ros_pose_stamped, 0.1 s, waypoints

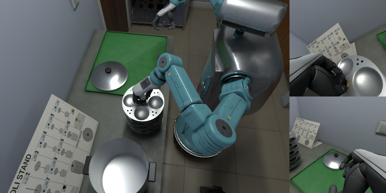R 400 -153 259, -10 54 -84, 98 18 0, 29, tips 17 17 107, 16 77 108, 6 44 74. L 447 282 259, 0 0 -100, -87 -50 0, 9, tips 14 -31 123, 25 -54 125, 4 -55 125. Base. Camera 357 701 989, 10 -51 -86, -99 -15 -2
right_pose: {position: {x: 0.4004, y: -0.1527, z: 0.2585}, orientation: {x: -0.615, y: -0.735, z: -0.182, w: 0.219}}
right_gripper: {position: 0.0289}
right_thumb: {thumb_x: 0.0165, thumb_y: 0.0166, thumb_z: 0.1067}
right_index: {index_x: 0.0162, index_y: 0.0772, index_z: 0.1080}
right_middle: {middle_x: 0.0059, middle_y: 0.0437, middle_z: 0.0741}
left_pose: {position: {x: 0.4471, y: 0.2817, z: 0.2590}, orientation: {x: -0.865, y: 0.502, z: 0.003, w: 0.000}}
left_gripper: {position: 0.0087}
left_thumb: {thumb_x: 0.0145, thumb_y: -0.0308, thumb_z: 0.1235}
left_index: {index_x: 0.0245, index_y: -0.0545, index_z: 0.1251}
left_middle: {middle_x: 0.0036, middle_y: -0.0546, middle_z: 0.1250}
base: {forward: 0.0000, left: 0.0000, turn_left: 0.000}

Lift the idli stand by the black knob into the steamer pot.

right_pose: {position: {x: 0.3994, y: -0.1530, z: 0.2588}, orientation: {x: -0.614, y: -0.735, z: -0.185, w: 0.219}}
right_thumb: {thumb_x: 0.0164, thumb_y: 0.0166, thumb_z: 0.1065}
right_index: {index_x: 0.0162, index_y: 0.0773, index_z: 0.1080}
right_middle: {middle_x: 0.0057, middle_y: 0.0439, middle_z: 0.0733}
left_pose: {position: {x: 0.4462, y: 0.2810, z: 0.3422}, orientation: {x: -0.865, y: 0.503, z: 0.001, w: 0.000}}
left_gripper: {position: 0.0000}
left_thumb: {thumb_x: 0.0177, thumb_y: -0.0556, thumb_z: 0.1148}
left_index: {index_x: 0.0200, index_y: -0.0374, index_z: 0.1186}
left_middle: {middle_x: 0.0044, middle_y: -0.0452, middle_z: 0.1213}
base: {forward: 0.0002, left: 0.0006, turn_left: 0.000}
